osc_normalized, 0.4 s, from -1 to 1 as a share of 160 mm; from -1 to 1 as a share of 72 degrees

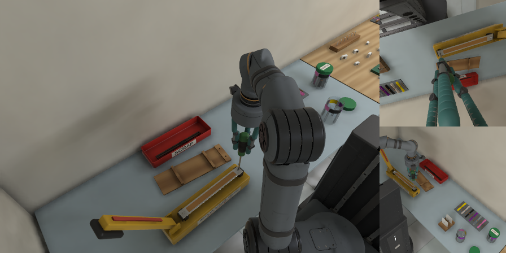R 19 -341 228, 0 -1 -100, 89 46 0, 31. Base. Camera 452 -4 924, -38 -54 -75, -80 60 -4

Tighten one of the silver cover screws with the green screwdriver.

[0.004, -0.017, -0.001, 0.002, -0.001, -0.673, 0.69, 0.000, 0.000, 0.000]
